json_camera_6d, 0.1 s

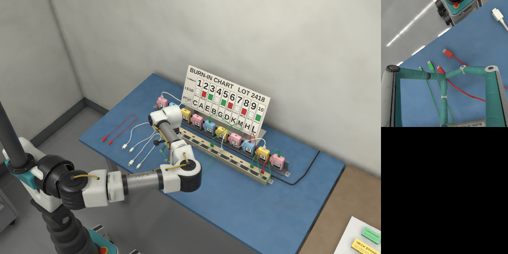R -75 200 1794, 1 86 50, 12 -50 86, 0, tips 0 -3 165, 8 4 167, -7 3 168. Base. Camera 2300, -4 -66 -75
{"arm": {"position": [-0.075, 0.200, 1.794], "rotation": [-0.993, -0.047, 0.108, 0.117, -0.502, 0.857], "gripper": 0.000, "thumb": [0.000, -0.003, 0.165], "index": [0.008, 0.004, 0.167], "middle": [-0.007, 0.003, 0.168]}, "base": [0.000, 0.000, 0.000]}

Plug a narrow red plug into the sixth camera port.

{"arm": {"position": [-0.057, 0.163, 1.781], "rotation": [-0.982, -0.074, 0.176, 0.182, -0.629, 0.755], "gripper": 0.000, "thumb": [0.000, 0.001, 0.162], "index": [-0.002, -0.001, 0.161], "middle": [0.004, -0.002, 0.162]}, "base": [0.000, 0.000, 0.000]}
